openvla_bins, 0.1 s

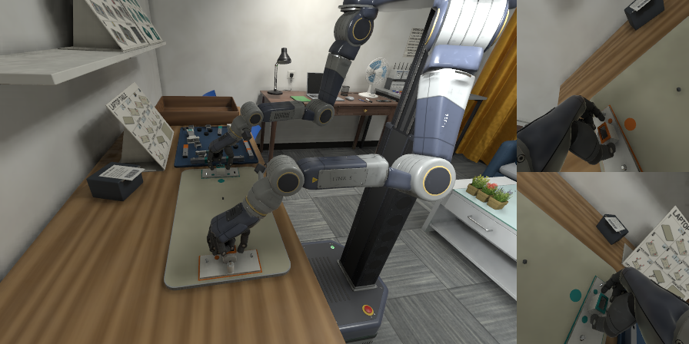R -148 -20 907, -7 84 54, -98 3 -18, 27, tips 15 17 124, 15 76 125, 6 43 72, -10 40 63, -22 39 56. L -73 185 564, -6 88 47, 98 -3 18, 29, tips 15 -17 124, 15 -76 126, 6 -44 71, -10 -41 61, -22 -40 56. Base. Camera 1298, 5 -86 -51

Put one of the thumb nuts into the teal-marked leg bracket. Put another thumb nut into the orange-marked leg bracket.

129 120 123 128 128 128 70 128 130 128 128 126 128 128 128 128 128 128 129 129 128 130 129 120 124 128 128 128 69 128 125 128 128 129 128 128 128 129 128 128 129 128 128 129 128 128 128
